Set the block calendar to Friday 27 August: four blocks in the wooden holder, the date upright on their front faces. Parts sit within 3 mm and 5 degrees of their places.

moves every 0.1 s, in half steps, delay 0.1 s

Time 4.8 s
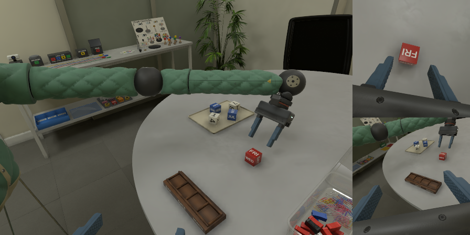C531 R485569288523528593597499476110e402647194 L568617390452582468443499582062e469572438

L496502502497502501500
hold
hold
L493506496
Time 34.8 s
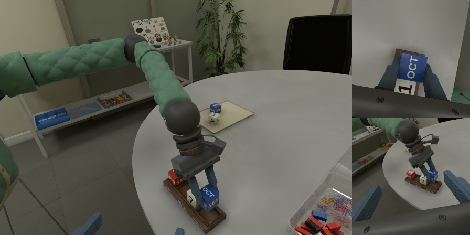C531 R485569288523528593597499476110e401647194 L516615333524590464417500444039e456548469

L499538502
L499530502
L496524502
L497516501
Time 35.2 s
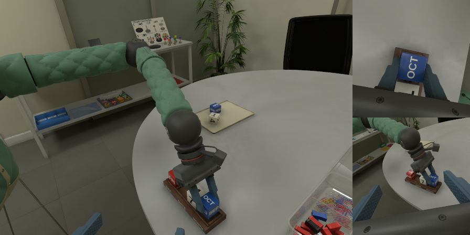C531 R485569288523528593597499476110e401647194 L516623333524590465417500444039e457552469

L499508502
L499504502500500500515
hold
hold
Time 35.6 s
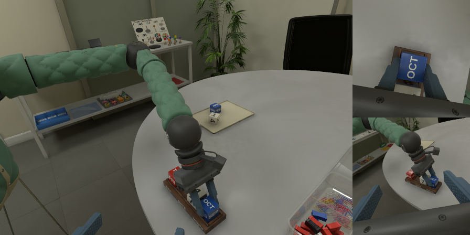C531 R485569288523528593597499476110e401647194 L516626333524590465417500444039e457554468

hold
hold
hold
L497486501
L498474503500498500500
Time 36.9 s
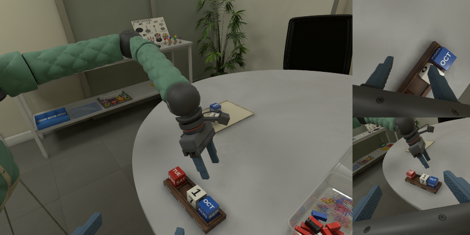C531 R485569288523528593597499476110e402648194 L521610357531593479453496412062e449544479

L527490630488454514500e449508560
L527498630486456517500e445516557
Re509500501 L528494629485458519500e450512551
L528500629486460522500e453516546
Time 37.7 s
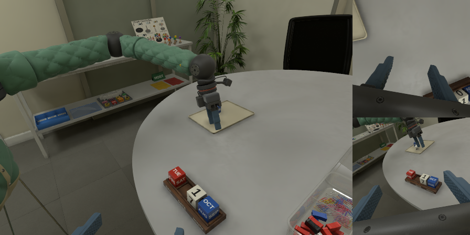C531 R485569289523528593597499476110e401648194 L533610411516596476517473405062e427547503

L526510620481462536500e493518507
L524512619481462540500e504514498
L525512615481462543500
L522514608481464547500
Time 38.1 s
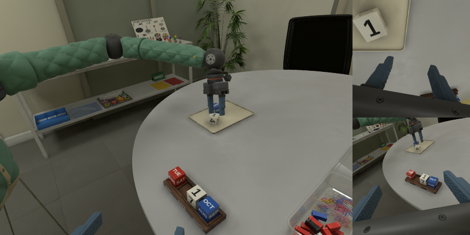C531 R485569289523528593597499476110e401647194 L538612436499593464550470419062e423550506

L519514594481466550500
L517516583482468553500
L514516569483472551500
L511514555484476549500
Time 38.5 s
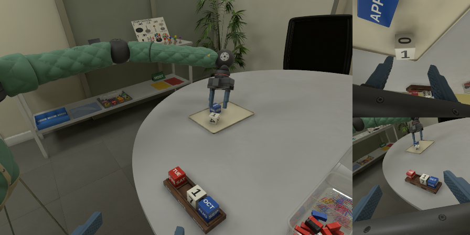C531 R485569289523528593597499476110e402648194 L543616456477583449577483438062e429555501

L506510538489482538500
L502506523494488527500
L499500509498496513500
hold
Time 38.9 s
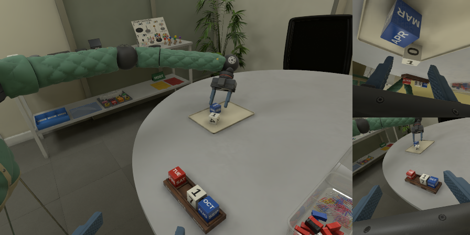C531 R485569289523528593597499476110e402648194 L544618463464571439586499448062e437560493

hold
hold
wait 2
L499496497
hold
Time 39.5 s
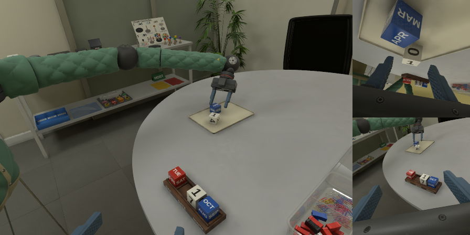C531 R485569289523528593597499476110e402648194 L544619463463571440585500448062e439561492

hold
hold
L494506491
L489514483
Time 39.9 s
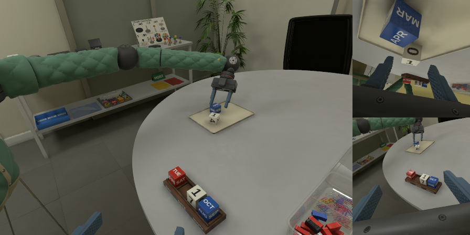C531 R485569289523528593597499476110e402648194 L545618463463571440585500448062e439561492

L483530472
L478538464
L475540462
L479532467
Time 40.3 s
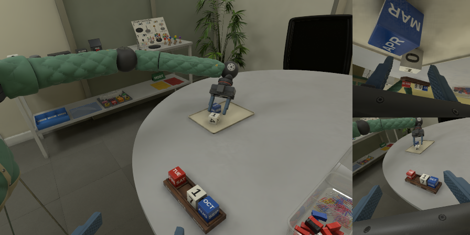C531 R485569289523528593597499476110e402648194 L541626457463571440585500448062e437563493

L484522477
L491512489
hold
L497498498
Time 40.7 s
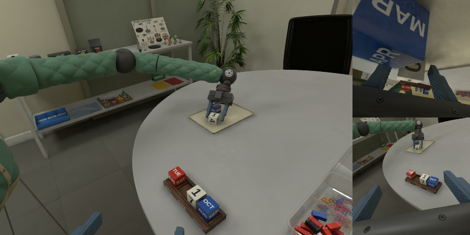C531 R485569289523528593597499476110e402648194 L539630453463571440585500448062e435566495

L498496499500500500460
L498496499500500500460
L498496499500500500460
L497496501500500500460
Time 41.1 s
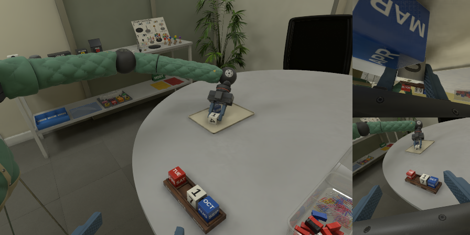C531 R485569289523528593597499476110e402648194 L539630452463571440585500448040e435566495

L497496501500500500490
L497496501500500500490
L498496499500500500490
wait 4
L498488499
L498476499501502498500
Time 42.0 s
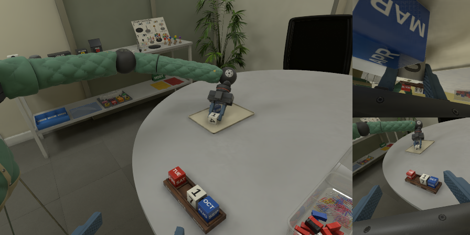C531 R485569289523528593597499476110e402648194 L539630452463571440585500448039e435566495

L497458498502502494500
L494448494503504488500
L491444484507510476500e487466516
L487446472511518462500
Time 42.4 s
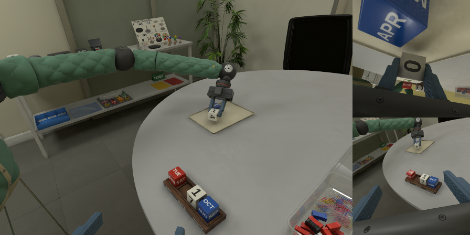C531 R485569289523528593597499476110e402648194 L539624452465573441585497447039e433562497

L484454463515524455500
L480462453516526451500
L480466443516530451500
L475466436516532451500
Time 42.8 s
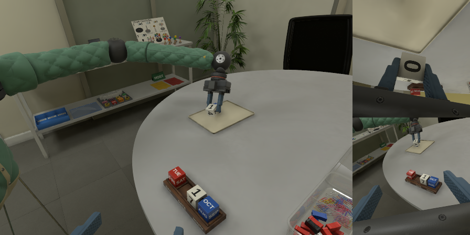C531 R485569289523528593597499476110e401647194 L536614445481587454571479433039e424554505

L472470426516534453500
L468472419518536454500
L466476410516538458500
L463480401516540458500e505486496
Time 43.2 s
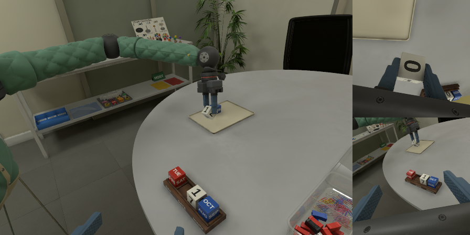C531 R485569289523528593597499476110e401647194 L531609430503594467543469415039e418550509

L460484397515540459500e509490494
L456486389514544461500e519490486
L457492388513544466500
L458496386512544467500
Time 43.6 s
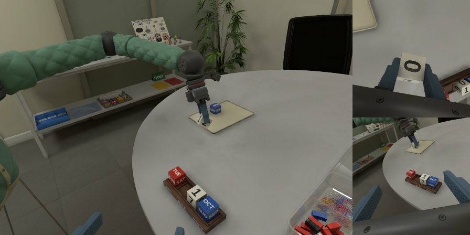C531 R485569289523528593597499476110e402648194 L523606409522594474507472404039e418547509

L456500385509546468500
L454502385507548468500e539512470
Re502500504 L454506385505550467500e539512470
L456508389501550469500e538518468
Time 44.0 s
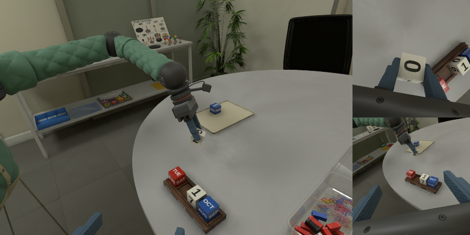C531 R485569289523528593597499476110e401647194 L514606385535589472470482406039e425548505

L459518396498552470500e535530473
L465514405495552471500
L468516421493548471500
L473518436489544473500
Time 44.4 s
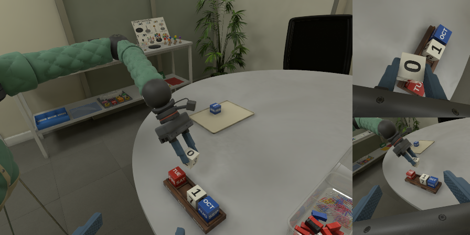C531 R485569288523528593597499476110e402648194 L506609362541581458435493424039e431551500

L481512456490534479500
L489508476492522487500e500518500
L495502489494510494500e501508498
Le502504497
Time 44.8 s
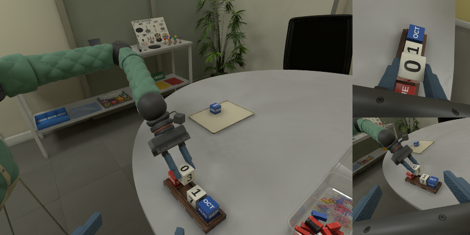C531 R485569289523528593597499476110e402648194 L502612352540572443418500443039e431557499

hold
L498498503500500500500
hold
hold
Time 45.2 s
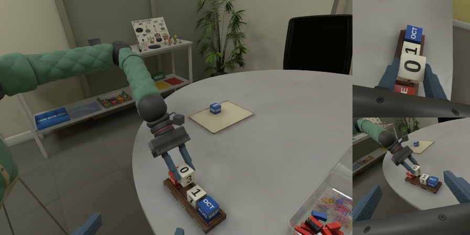C531 R485569288523528593597499476110e401647194 L502613352540571442417500444039e431558499

hold
L497496501
hold
L496496502
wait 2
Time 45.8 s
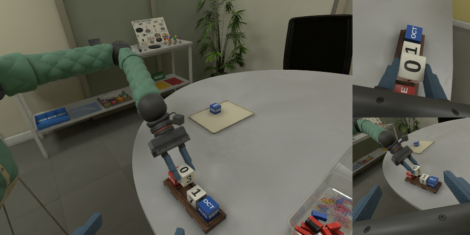C531 R485569288523528593597499476110e401647194 L502613352540571442417500444039e431558499

hold
L499504502
L500514500
L503530499499500497500
L503538499
